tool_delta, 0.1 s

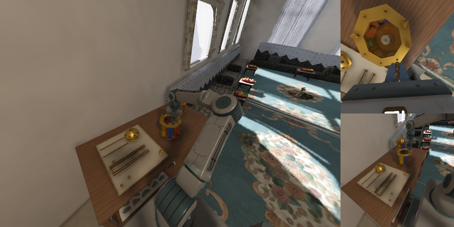R 38 576 649, 1 100 0, 99 -1 -17, 11. Base. Camera 795, 1 61 79, 100 -1 0

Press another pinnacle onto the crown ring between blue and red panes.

R499501514500500500489 B500500500
